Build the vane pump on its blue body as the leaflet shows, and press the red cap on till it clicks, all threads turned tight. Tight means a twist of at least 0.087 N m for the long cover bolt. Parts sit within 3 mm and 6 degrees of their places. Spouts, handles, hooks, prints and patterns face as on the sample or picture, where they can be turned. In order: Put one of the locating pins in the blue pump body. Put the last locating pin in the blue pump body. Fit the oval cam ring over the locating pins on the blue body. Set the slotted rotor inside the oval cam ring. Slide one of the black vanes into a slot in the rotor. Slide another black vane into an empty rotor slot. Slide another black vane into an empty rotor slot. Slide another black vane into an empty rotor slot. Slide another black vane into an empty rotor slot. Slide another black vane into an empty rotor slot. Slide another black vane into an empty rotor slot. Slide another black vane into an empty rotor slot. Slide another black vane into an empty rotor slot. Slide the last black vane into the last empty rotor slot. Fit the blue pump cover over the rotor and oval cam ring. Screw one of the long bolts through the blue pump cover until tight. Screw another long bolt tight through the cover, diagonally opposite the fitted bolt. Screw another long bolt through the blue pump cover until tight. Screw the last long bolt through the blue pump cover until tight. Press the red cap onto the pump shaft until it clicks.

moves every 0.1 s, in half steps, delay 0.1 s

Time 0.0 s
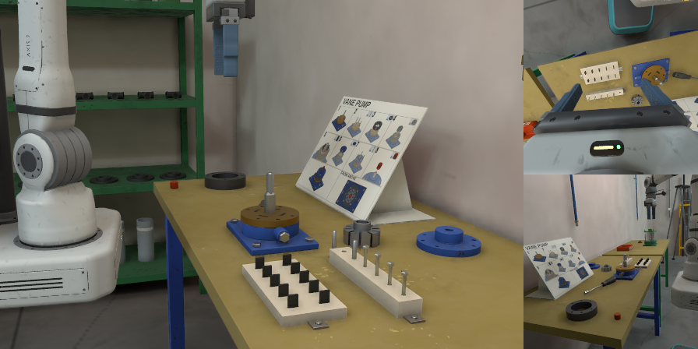C512 R485508470501600500479501598110e401448510

hold
B504500494
B514500481
B526499462
B534499447
R501500498 B535499439
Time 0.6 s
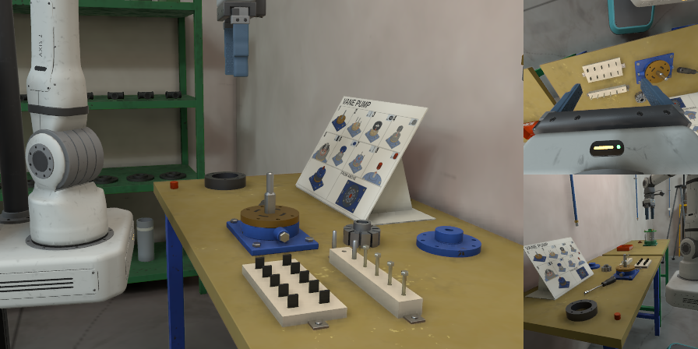C512 R491509466501600500484501599110e406448510

B529499441
B517499454
hold
hold
R499500502
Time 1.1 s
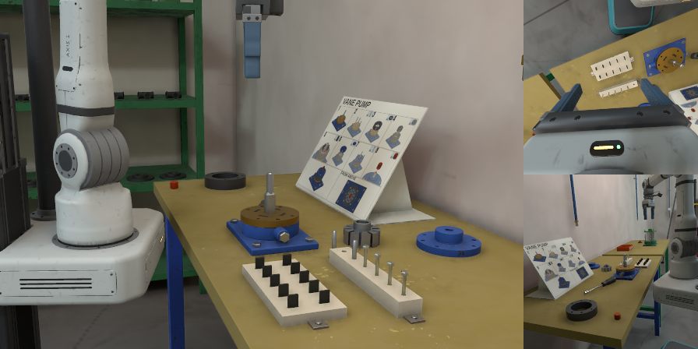C512 R496508458501600500495500600110e419448510

hold
hold
hold
hold
R509512504500500500460 B500500500
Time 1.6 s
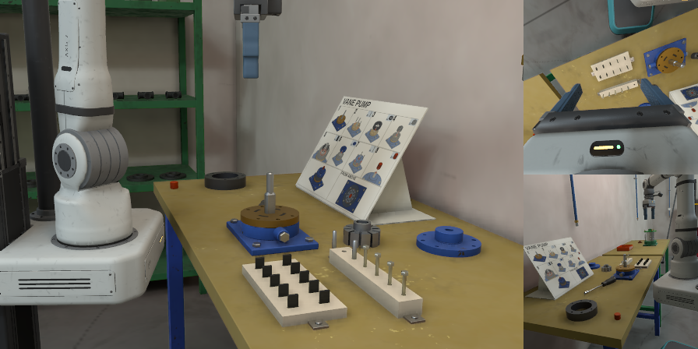C512 R496509457501600499496501600110e418448510

R522526511500500500460
R536544519500500500460
R548558526
R557570530500500500460
R563574532500500500460
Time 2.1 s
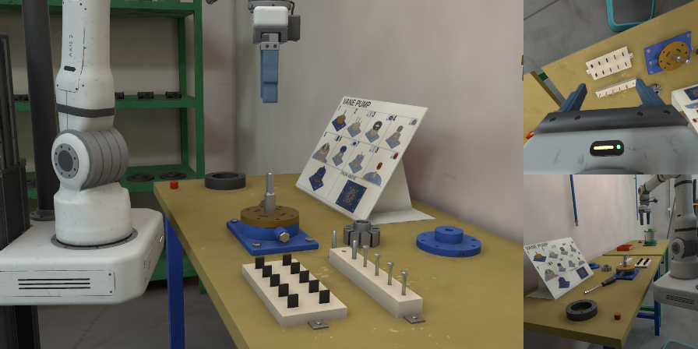C512 R504519462501600499496501600087e422449508

R563578532501500498460
R563578532501500498460
R563576532500500500460
R562576534500500500467
R562576534
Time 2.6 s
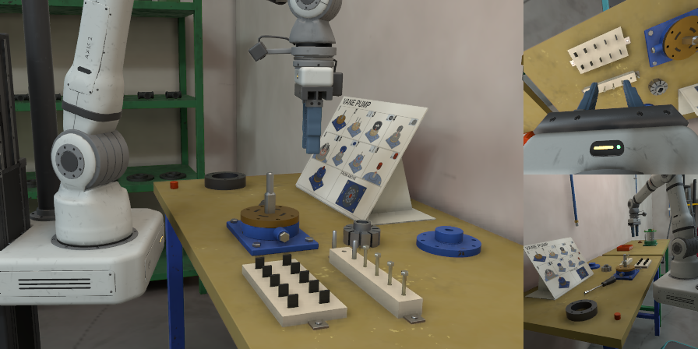C512 R522540471500600500495500600042e438451503

R562578534
R562578531
R559580529
R545580523
R530578517
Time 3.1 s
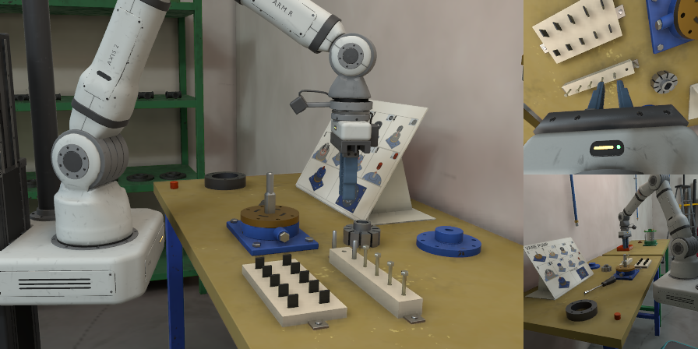C512 R538562479500600500496500600022e457457501

R514560508
R503540502
R500518500
hold
hold
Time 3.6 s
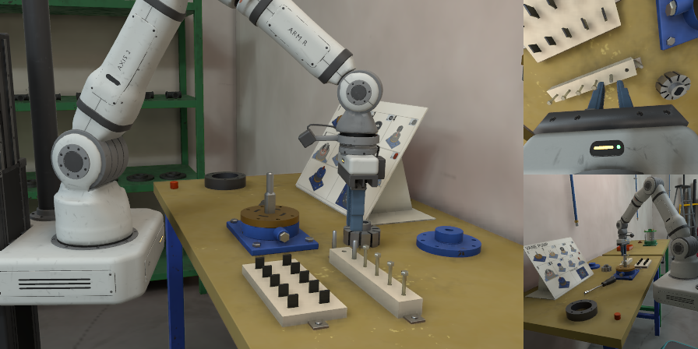C512 R541574481500600500496500600022e466462499

hold
R500500500
R500502500
R502514501
R502526501
R502536501
R502540501
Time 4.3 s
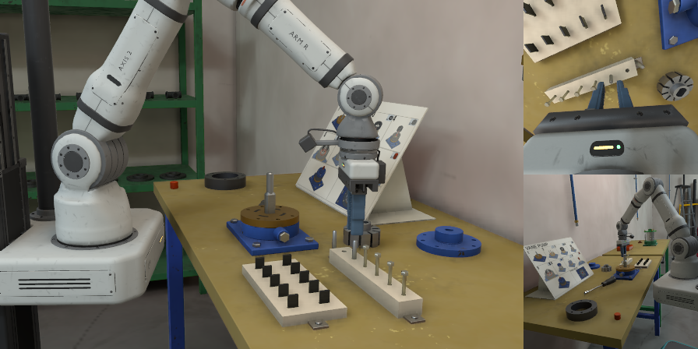C512 R541577481501600500496500600022e468463499

R500538500
R500530500
R498516499
R500504500
hold
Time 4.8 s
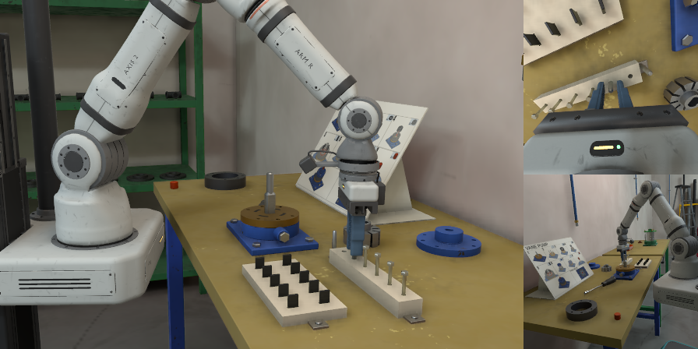C512 R541585481500600500496500600022e472466498

hold
R500498500501500498478
hold
R500500500500500500500
R500500500
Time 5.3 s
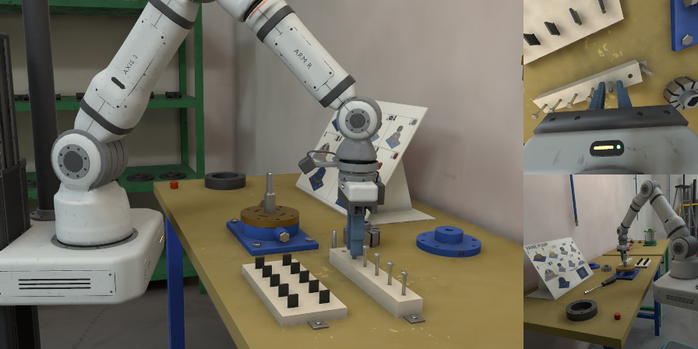C512 R541585481501600500496500600015e472466498

hold
hold
hold
hold
R500484500
R499464502
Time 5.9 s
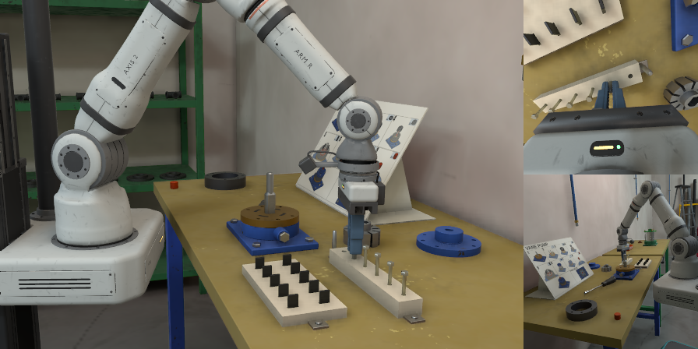C512 R541585481501600500496500600007e472466498

R495440506
R489424514
R477422535
R460428557
R449440575
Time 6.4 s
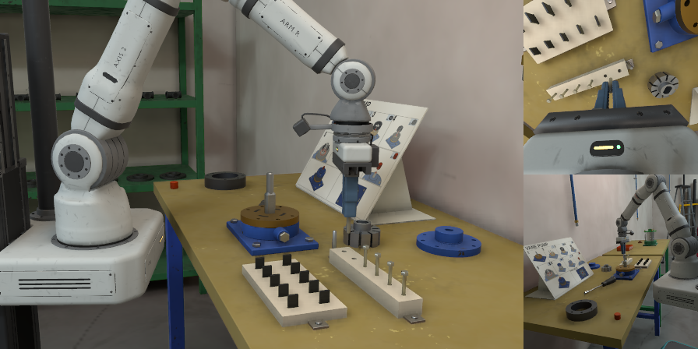C512 R538568487501600500496500600007e462460502

R445448581
R445454581
R445454581
R443454583
R443454583
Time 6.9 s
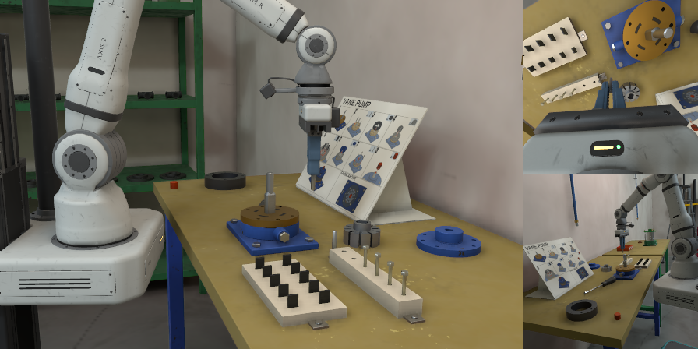C512 R523554508501600500495500600007e442452510

R444460585
R443470587
R442492589
R444516585
R453550570
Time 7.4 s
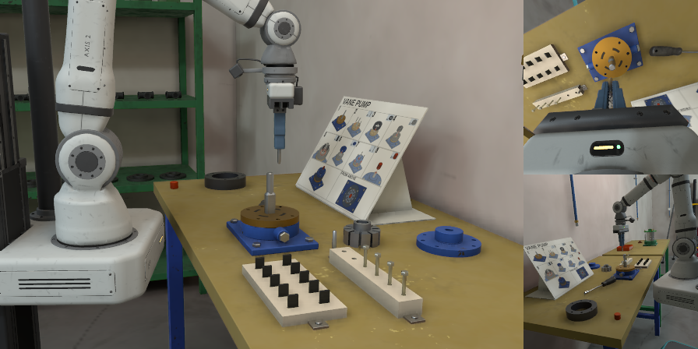C512 R507547531501600500496500600007e425449513

R465578554
R478592536
R488590519
R494568508
R498544503
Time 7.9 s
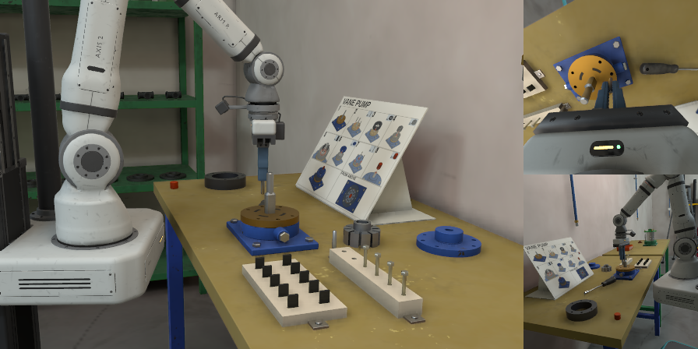C512 R500568542501600501496500600007e431450517

R500522500
R500506500
hold
hold
R500500500
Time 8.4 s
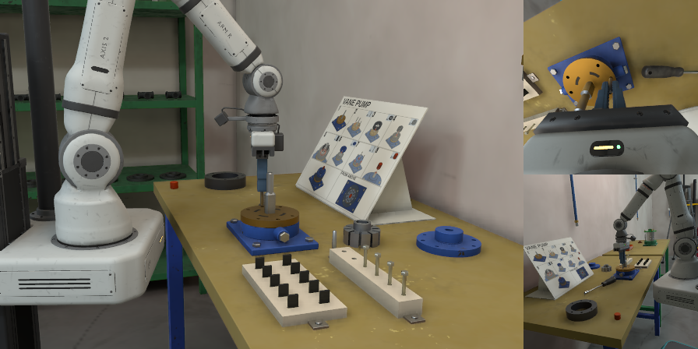C512 R500572542501600501496499600007e435450518

R500502503
R499508502
R500512500
R500516500
R500518500
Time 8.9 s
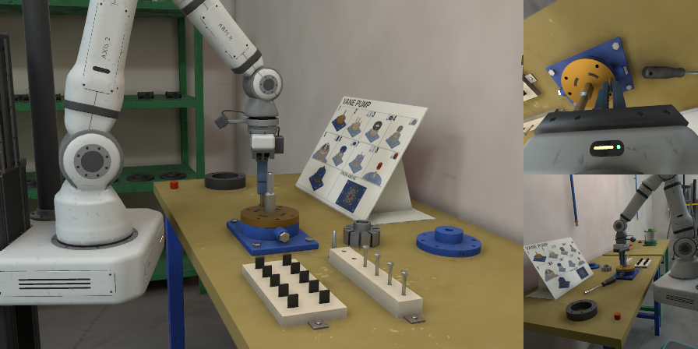C512 R500574543501600501495499600007e436451519

R500520500
R500522500
hold
hold
R497510500
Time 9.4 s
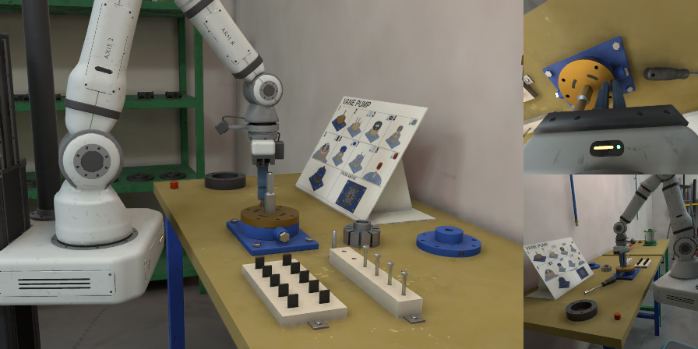C512 R500576543501600501496499600007e439451520

hold
R497510500500500500516
R497506500
R497502500
R500496500
R500492500
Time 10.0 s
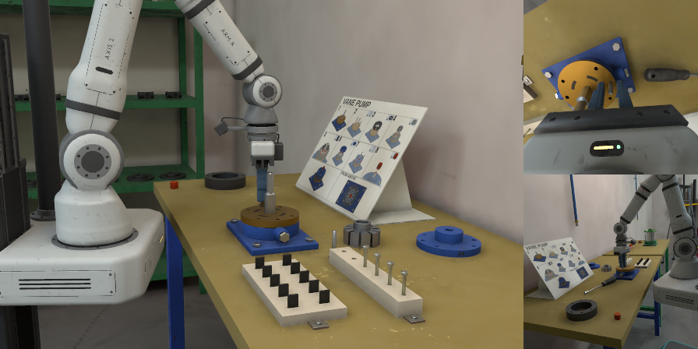C512 R500577543501600500496500600023e439451520

R500482500
R502464501
R501440498
R505424494
R516414479
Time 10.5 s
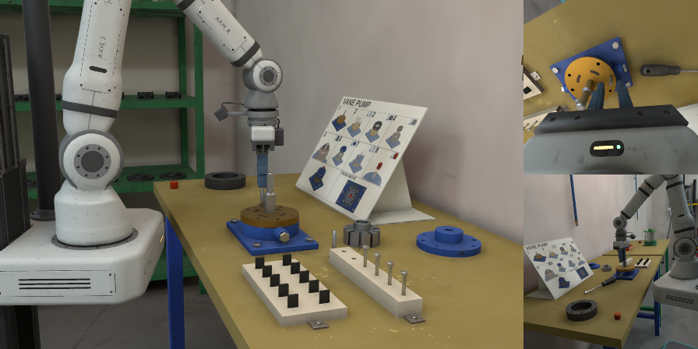C512 R500567542501600501496499600023e433450518

R529420461
R545448439
R557482423
R564512418
R563530415
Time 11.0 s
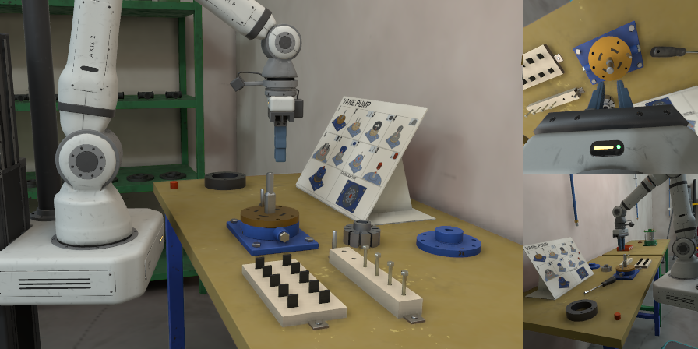C512 R509553530501600501496499600023e429449514

R563540415
R562544417
R562546417
R560548420
R549562434
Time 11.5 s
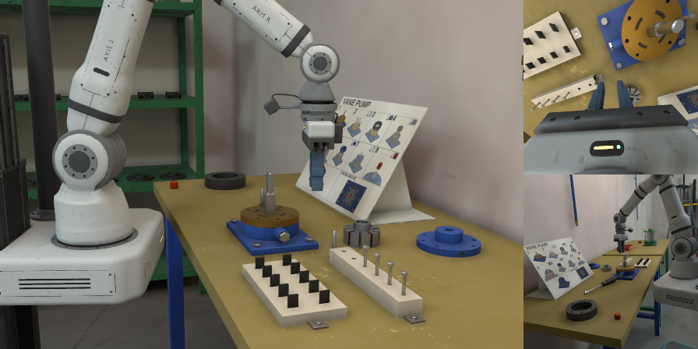C512 R528564505501600501496499600023e447453510

R536578452
R519576474
R506564492
R500550500
R500538500
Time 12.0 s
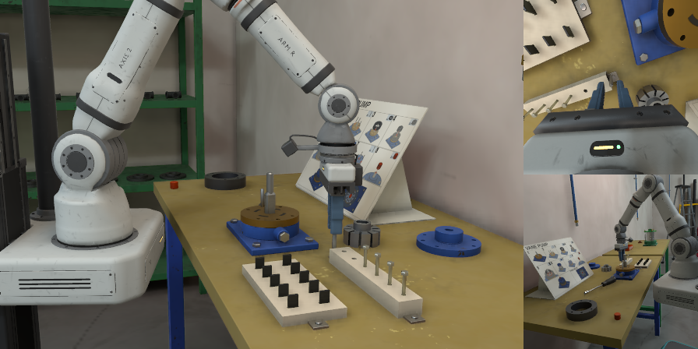C512 R534582497501600500496500600023e464460505

R500522500
hold
hold
R500498500
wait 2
R500500500500500500478
hold
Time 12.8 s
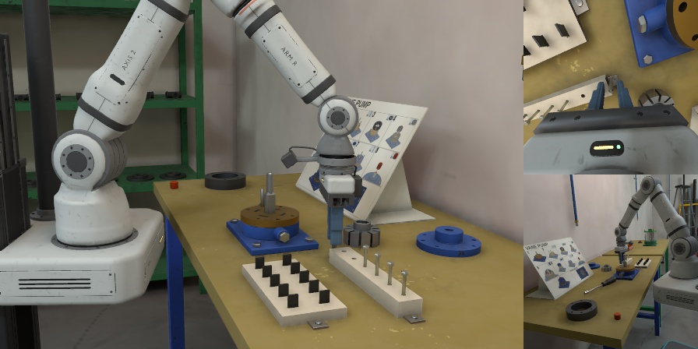C512 R534585497501600500496500600023e467462505

hold
hold
hold
hold
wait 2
R500482500
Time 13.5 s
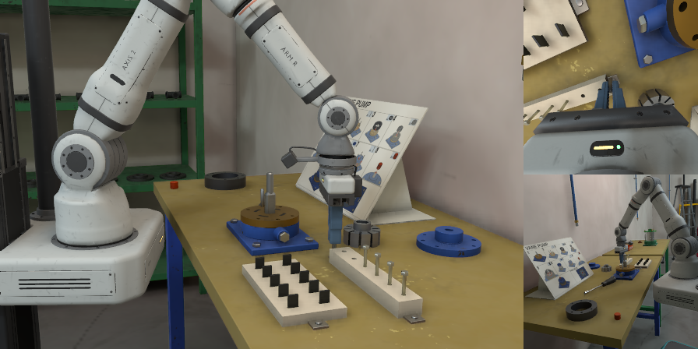C512 R534586497501600500496500600007e467462505

R499462502
R494442505
R483430512
R462436531
R439454549500500503500
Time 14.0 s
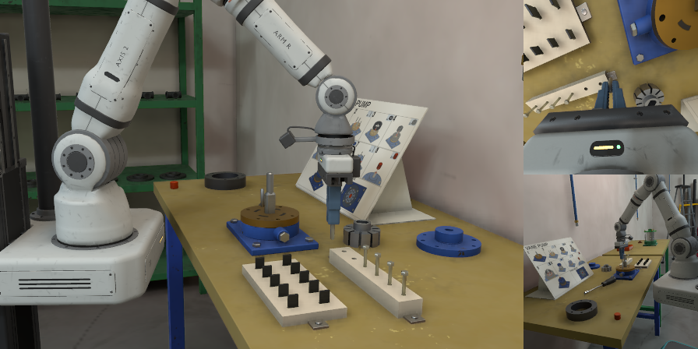C512 R533574498502600500496500600007e459458507

R425470561
R419482565
R423496560
R437510551
R462522531
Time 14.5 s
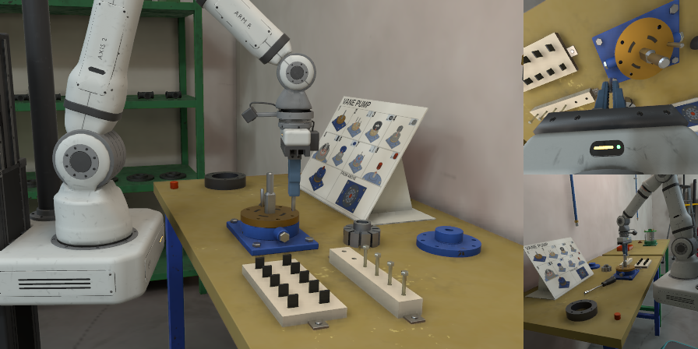C512 R516567512501600500496500600007e440451512

R482528514
R495520504
hold
hold
hold
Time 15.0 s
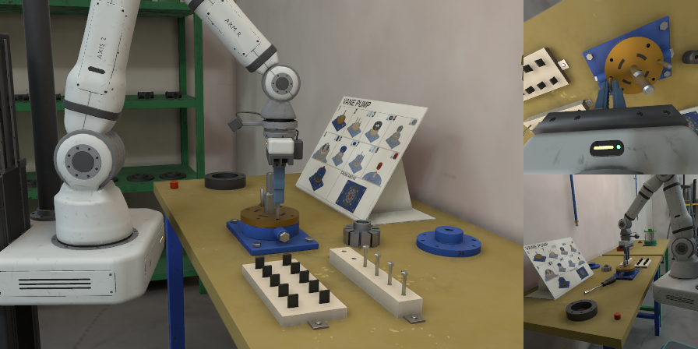C512 R508572518500600500496500600007e439451513

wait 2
R502502501
R502504501499500502500
R502508501
R500512500
R498516499
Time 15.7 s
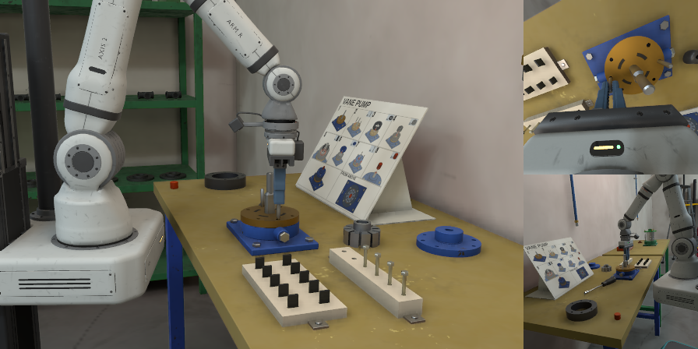C512 R509573518500600500496500600007e440451513

R500518500
R500520500
R500522500
R500518500
hold
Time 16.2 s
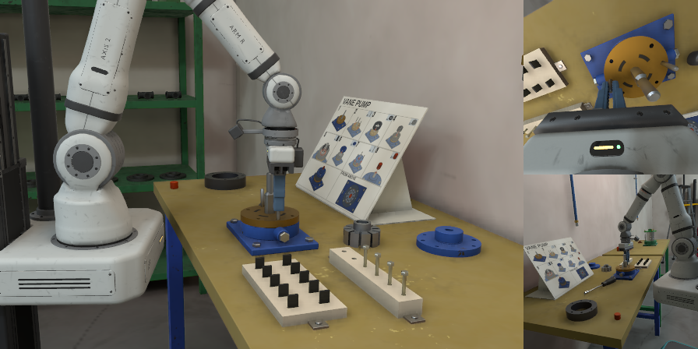C512 R509576518500600500496500600007e443452513

hold
R500506500500500500535
R500502500
R500500500
R500498500
R498484499
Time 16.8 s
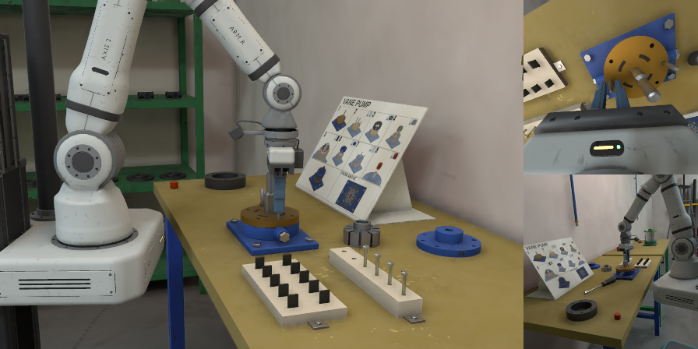C512 R509576518500600500496500600020e443452513

R500464500
R500442500
R499424504500498500500
R498408513500496500500
R495400526500496500500
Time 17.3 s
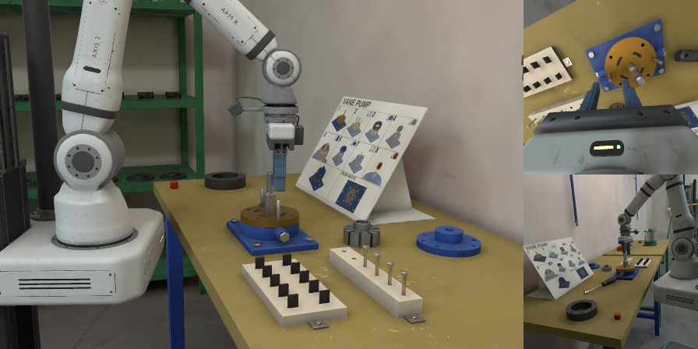C512 R509565518500600500495500600042e435450513

R491408546500492500500
R487422565500488500500
R482446584500484500500
R480472597502482501500
R480496604502482501500
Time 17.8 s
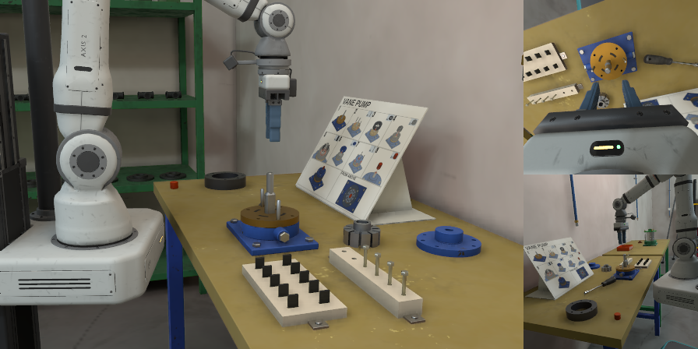C512 R505543532501600500486500599042e421448513

R478514606502480501500
R477526605500480500500
R478532603500482500500
R480534604502482501500
R481534603503480500500
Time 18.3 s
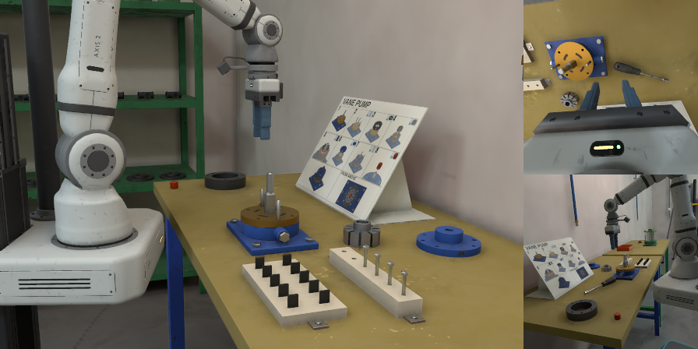C512 R499546563500600499467501595042e426449517

R478534603503480500500
R478534603502482501500
R480534604502482501500
R480534604503480500500
R480534604503480500500
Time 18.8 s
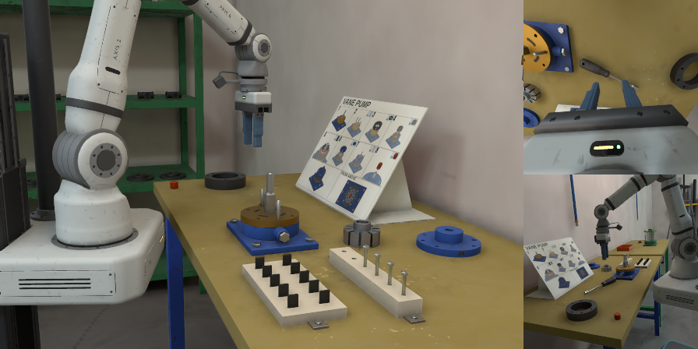C512 R493555591500600500451500587042e435452530

R480536604500482500500
R480536604500482500500
R478534603503482500500
R479532602503480500500
R481534603502480501500
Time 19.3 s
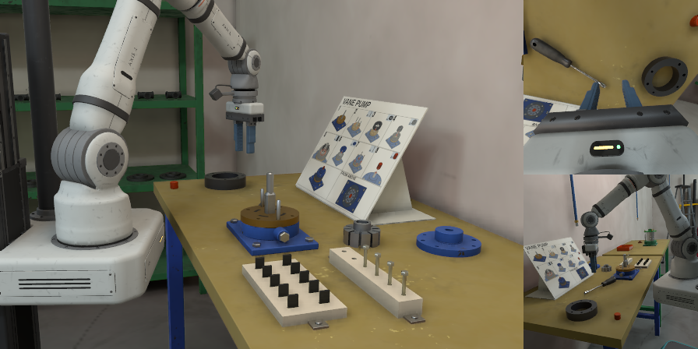C512 R487564619500600500437500577042e442459549

R480536604500482500500
R479538599501482498500
R482552581503486500500
R489562559502490501500
R495556534502494501500
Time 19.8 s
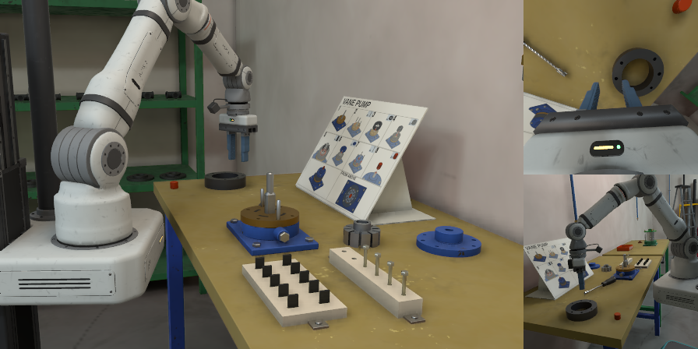C512 R481575644500600500425500567042e445471568

R499540512
R500520500
hold
hold
R500500500
R500502500
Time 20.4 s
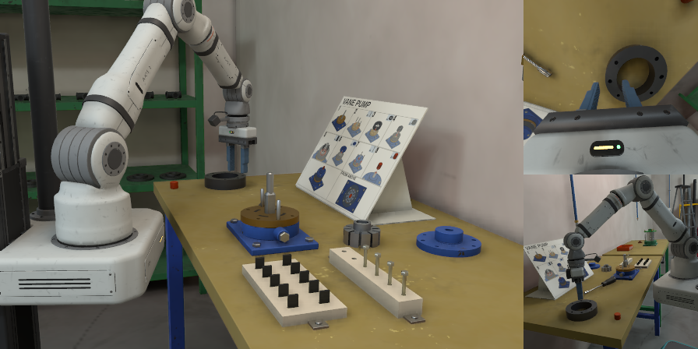C512 R481582646500600501424499565042e446476574

R500512500
R500522500
R500534500
R498542499
R498538499
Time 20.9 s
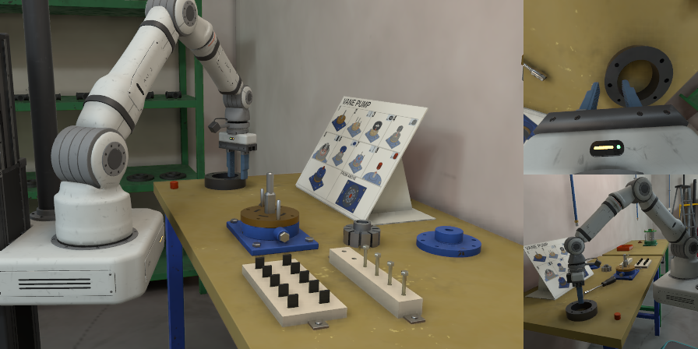C512 R481587646500600501424499565042e447478575

R498526499
R500514500
hold
hold
hold
hold
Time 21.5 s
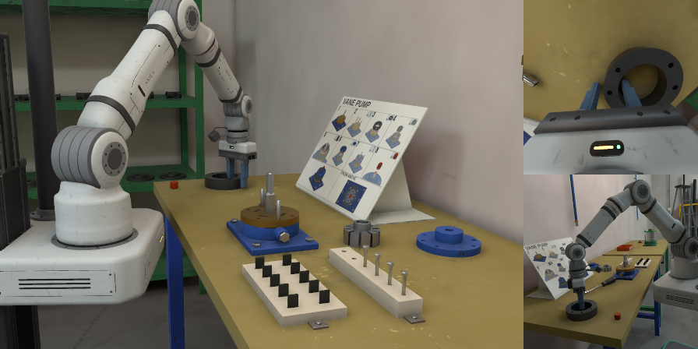C512 R481593646500600501424499565042e448480578

R500498500500500500460
hold
hold
hold
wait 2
R501500498500500500500
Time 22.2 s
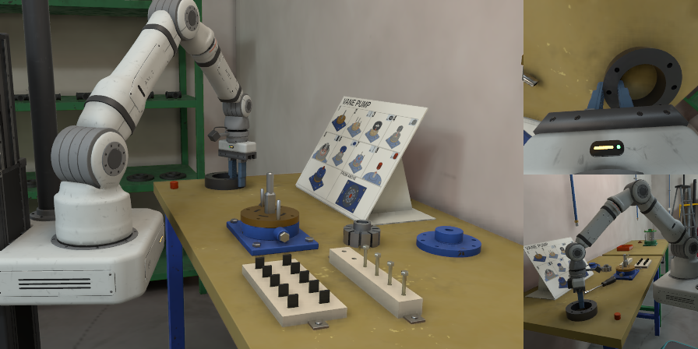C512 R481593647500600501424500565023e448480578

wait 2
R500484500
R501464498
R502432491
R503412480505502504500
R509410447505508504500
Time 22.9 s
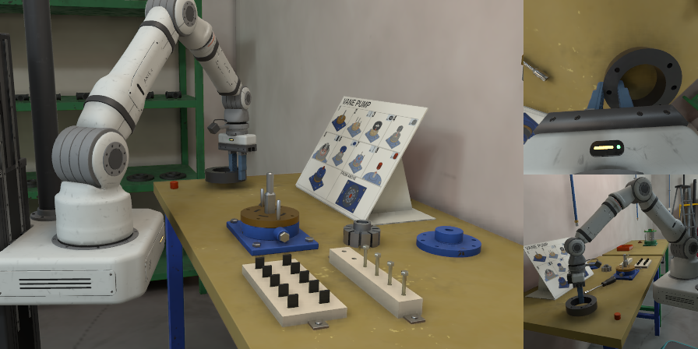C512 R481585645502600499424502565023e447478576

R515430419503512502500
R520450400505512504500
R520464396505512504500
R522466394503514502500
R519466394503514502500
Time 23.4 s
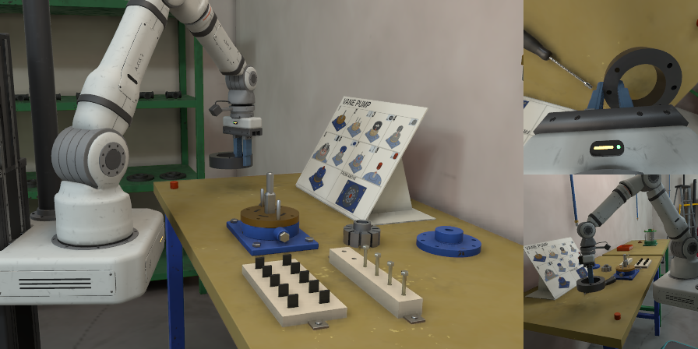C512 R486573624502600500430501572023e444464557

R519466394504514505500
R520466393504514505500
R522466394505514504500
R522466394503512502500
R522466394503512502500
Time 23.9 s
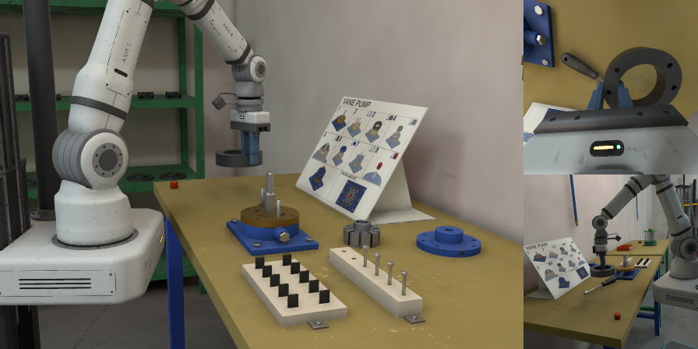C512 R492566593501600500441501581023e440455538

R520468396505514504500
R520466396505514504500
R520466396503514502500
R522466394504514501500
R522468394504514501500
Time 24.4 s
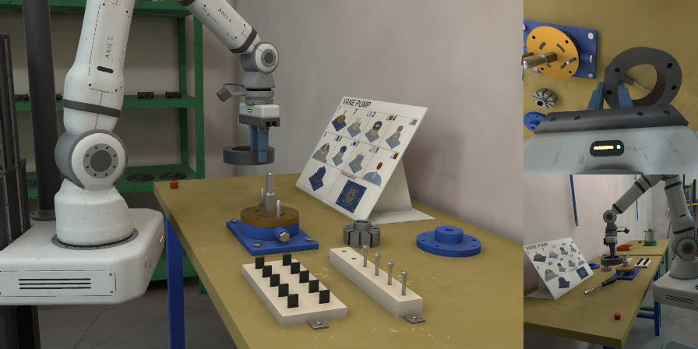C512 R498560564501600500451501587023e433450523

R522468394505514504500
R522468397505514504500
R522466397503514502500
R522470397504512501500
R520488403504512501500
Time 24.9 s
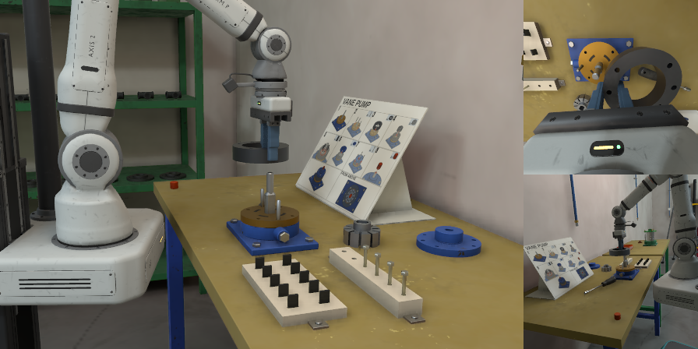C512 R504553535501600500462500593023e426449514

R520508413504512501500
R514538438503508502500
R506558465
R502554487
R501534498506502502500
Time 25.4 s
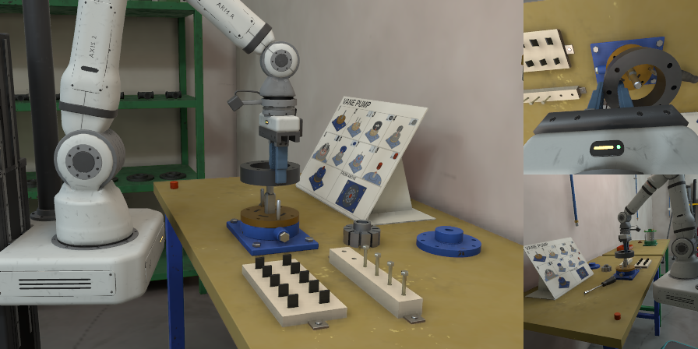C512 R508563518501600500469501595023e431449513

R499510502
hold
R499490502
R499490502506500502500
hold
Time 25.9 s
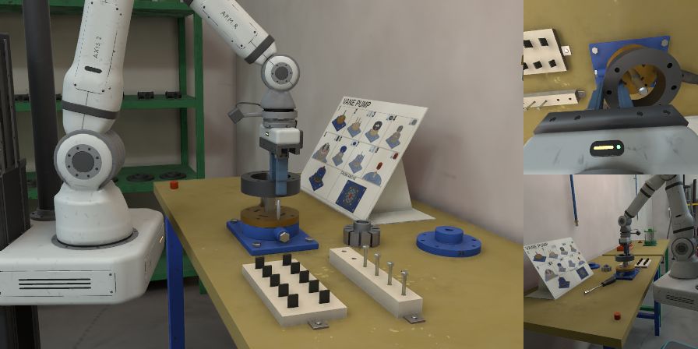C512 R508567518501600500469500595023e435450513

R499490502506500502500
hold
R499492502506500502500
R496494502506498502500
R496496502
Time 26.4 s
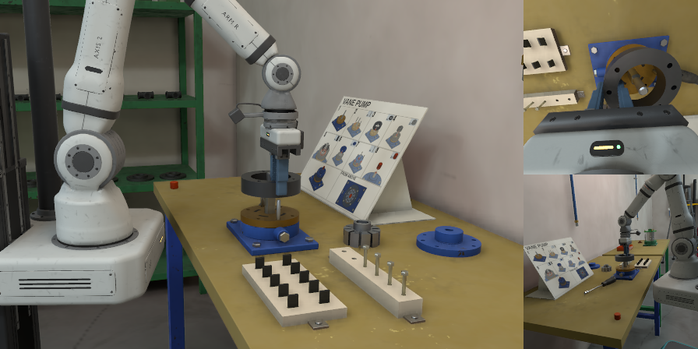C512 R509567518500600501469499595023e436450513

R498502503506498502500
R499506502
R497510500
R497510500
R497512500
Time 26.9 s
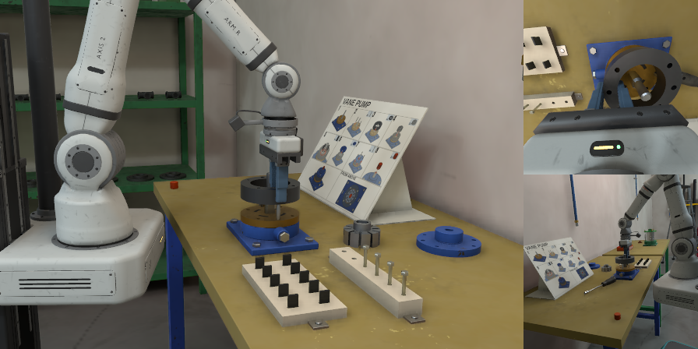C512 R508571518500600502468498595023e438451513

R499514502
R499516502
R499516502
R497512500
R497506500
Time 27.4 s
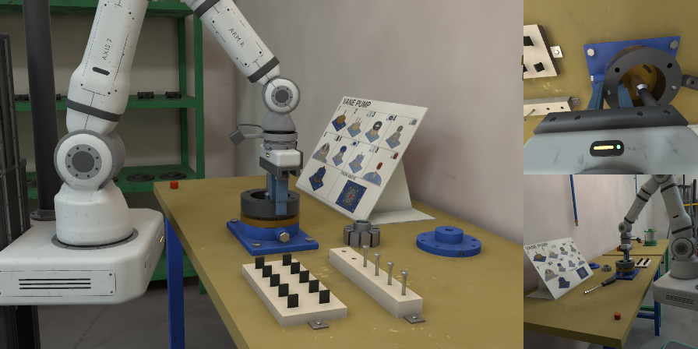C512 R508578518500600502468498595023e444452513

R497498500
hold
hold
R499502502500500500513
hold
hold
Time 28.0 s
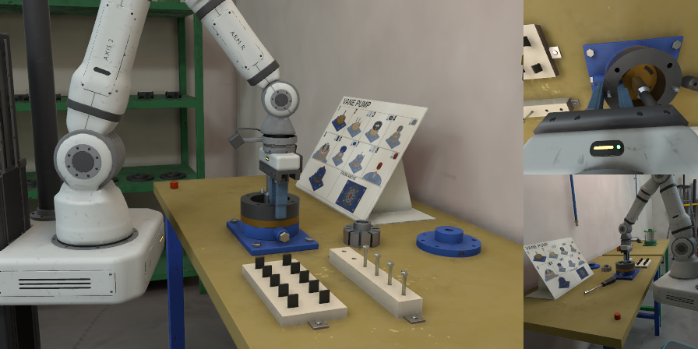C512 R508579518501600501468500595026e445452514

hold
R497492500
R497476500
R500454500
R504436501500502500500
